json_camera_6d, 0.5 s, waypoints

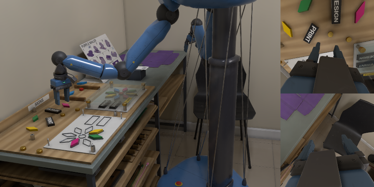R 380 -339 2459, -5 65 76, 86 -36 36, 94. L -400 37 1693, -3 92 38, 67 -27 69, 47. Base. Camera 1533, -5 -94 -35
{"right": {"position": [0.380, -0.339, 2.459], "rotation": [-0.508, -0.673, 0.537, 0.860, -0.360, 0.361], "gripper": 0.094}, "left": {"position": [-0.400, 0.037, 1.693], "rotation": [-0.742, -0.276, 0.611, 0.670, -0.268, 0.692], "gripper": 0.047}, "base": [0.000, 0.000, 0.000]}

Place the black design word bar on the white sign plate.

{"right": {"position": [0.380, -0.339, 2.459], "rotation": [-0.508, -0.673, 0.538, 0.860, -0.361, 0.360], "gripper": 0.094}, "left": {"position": [-0.400, 0.037, 1.692], "rotation": [-0.742, -0.276, 0.611, 0.670, -0.269, 0.692], "gripper": 0.047}, "base": [0.000, 0.000, -0.066]}
